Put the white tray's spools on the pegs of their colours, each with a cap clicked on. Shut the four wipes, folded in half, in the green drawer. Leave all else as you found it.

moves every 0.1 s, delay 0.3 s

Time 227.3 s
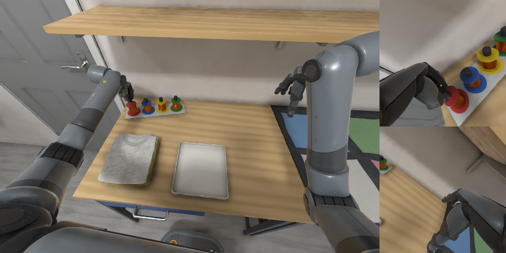C549 R579577345500600500515500599096t517487622i529606623m506607625r482607621e586601270 L415624408500600500491500400013t516467623i525438624m506438624r486457557e409590296 E509549

L499502499
L499503499
hold
L500502499
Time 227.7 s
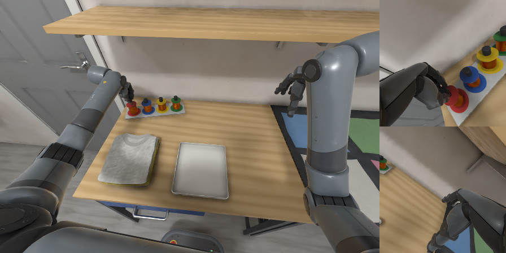C549 R579577345500600500515500599096t517487622i529606623m506607625r482607621e586601270 L415624408500600500491500400013t516467623i525438624m506438624r486457557e408590296 E509549

L500502500
L500502500
L500501500
L500502499
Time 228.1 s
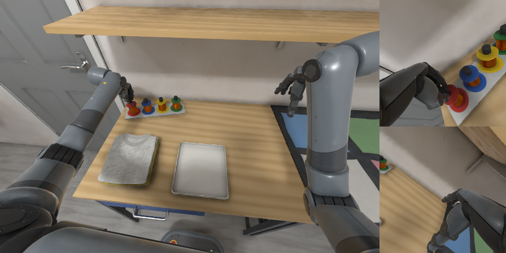C549 R579577345500600500515500599096t517487622i529606623m506607625r482607621e586601270 L414625408500600500491500400013t516467623i525438624m506438624r486457557e408591296 E509549

hold
L500501500
L500502500
hold
